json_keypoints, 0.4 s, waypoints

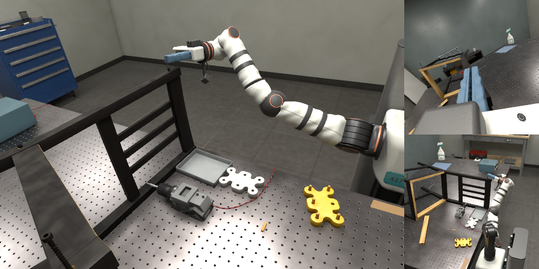R 242 -705 363, 93 -35 11, -34 -93 -15, 3. Camera 876 -182 627, -68 -47 -56, -51 86 -10
{"arm": {"points": [130.5, -662.3, 350.0, 245.8, -694.1, 365.0, 238.2, -715.3, 361.5]}}

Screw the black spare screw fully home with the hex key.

{"arm": {"points": [131.3, -656.8, 349.7, 244.7, -695.0, 362.7, 237.2, -713.2, 359.6]}}
